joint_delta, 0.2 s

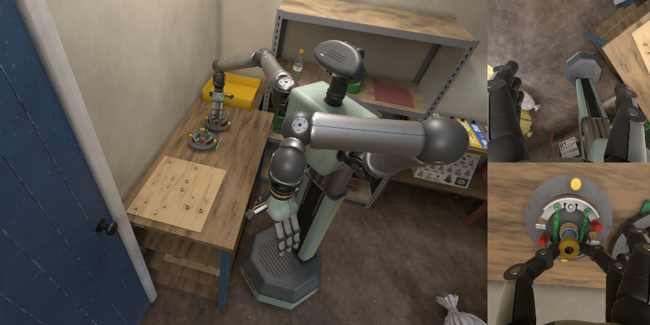R joints 84 114 -111 69 -65 12 -8, 103 -792 122, 1 0 -100, 56 83 0, 22, tips 0 -20 144, 23 77 145, 0 20 146, -23 78 145. L joints 155 32 -138 100 -78 49 -130, 493 265 509, 0 0 -100, 0 -100 0, 126, tips 0 76 145, 23 -74 147, 0 -74 147, -23 -74 147. Torso joints 844. Base. Camera 809 546 1135, -42 -58 -70, -85 52 8

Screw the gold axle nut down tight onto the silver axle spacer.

R570513492494459454769485t500513495i500501500m500480492r500500500 L500499500499500501500500 B500500500
